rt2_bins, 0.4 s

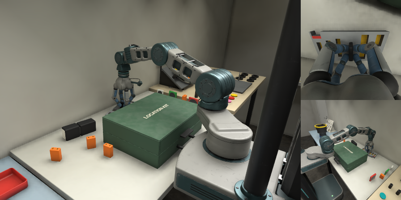R 700 -205 53, 0 0 -100, 50 86 0, 24, tips 0 -21 157, 21 0 158, 0 22 158, -21 0 158. Base. Camera -92 680 563, 53 -76 -38, -81 -58 4

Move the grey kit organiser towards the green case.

0 128 128 128 128 128 128 247 128 134 125 117 128 123 128 117 123 139 128 123 128 128 128
